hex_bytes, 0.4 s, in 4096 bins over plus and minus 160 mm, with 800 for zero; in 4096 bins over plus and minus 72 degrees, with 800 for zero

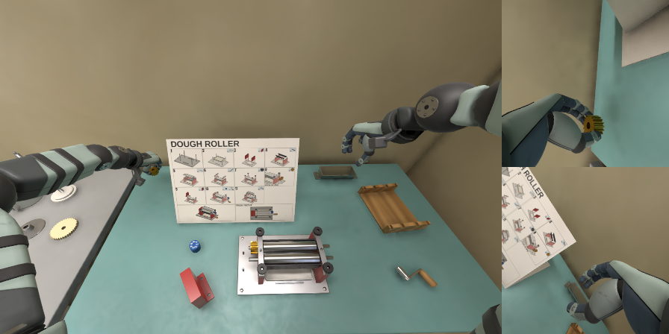R 256 309 340, 0 100 -1, -19 1 98, 36, tips 13 15 104, 20 64 105, 5 63 105, -8 34 55. L -391 540 505, -30 94 17, -51 0 -86, 21, tips 13 -23 104, 19 -57 105, 4 -56 105, -8 -36 47. Base. Camera 1479, 0 72 70, 100 0 0

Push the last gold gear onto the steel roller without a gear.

8007D47F08008008008E080080080080080080080080080080080080080C8197DF800800800ECB7F8818814800800800800800800800800800458732804
